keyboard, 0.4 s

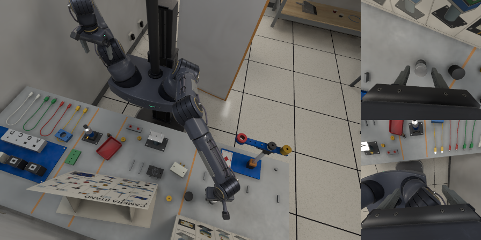R -334 648 754, 0 100 0, -95 0 30, 110. L 223 953 177, 0 100 0, -100 0 4, 56. Base. Camera 1002, 6 85 53, 100 -7 0

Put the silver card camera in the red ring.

L> a1 f4
